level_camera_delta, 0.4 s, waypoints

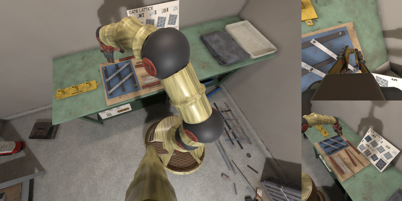R -295 595 561, -27 90 33, -1 -35 94, 18. Base. Camera 714, 0 93 36, 100 0 0

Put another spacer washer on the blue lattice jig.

R434517483473500480495 B500500500
